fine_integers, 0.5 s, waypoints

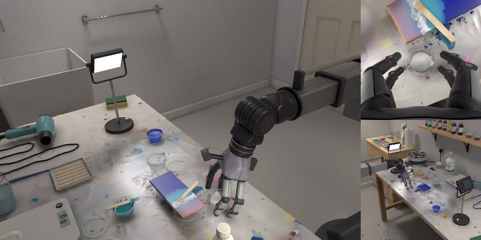R 100 802 26, 13 31 -94, 92 -40 0, 80, tips 19 -48 146, 18 48 147, -18 47 147, -18 -48 147. Camera -353 1153 572, 77 -43 -48, -52 -85 -7
10018,80235,2564,-24457,-15963,-4257,7997,1851,-4814,14636,1842,4783,14684,-1842,4731,14697,-1842,-4772,14663

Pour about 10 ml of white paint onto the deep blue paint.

10012,80247,7406,-24454,-15960,-4262,8058,1850,-4841,14635,1842,4821,14683,-1842,4769,14696,-1842,-4810,14662
